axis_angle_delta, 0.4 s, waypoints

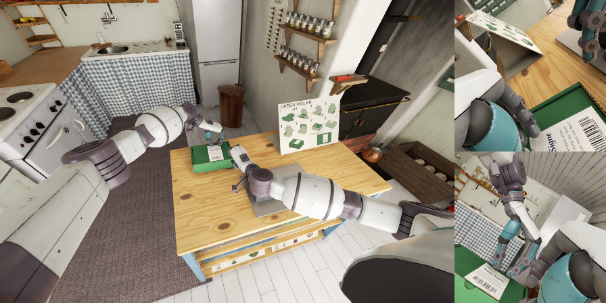R 655 -168 133, 65 10 -75, 75 10 66, 8, tips 21 38 153, 24 78 155, 9 54 93. L 810 -116 104, 1 -9 -100, -5 99 -9, 17, tips 15 -33 155, 30 -71 154, 6 -70 155. Base. Head -13 45. Camera 107 -19 750, 69 -16 -71, -22 -97 0

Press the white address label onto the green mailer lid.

right position: -0.6 -4.8 2.4; rotation: -0.12 0.44 0.89 14.1; gripper: 0.8; thumb: 0.0 0.0 0.0; index: 0.0 -0.1 0.0; middle: 0.0 0.0 0.0
left position: -3.7 -0.2 0.4; rotation: -0.03 0.10 -1.00 2.0; gripper: 0.6; thumb: 0.6 -1.2 -0.2; middle: 0.0 0.0 0.0
base: 0.0 0.0 0.0
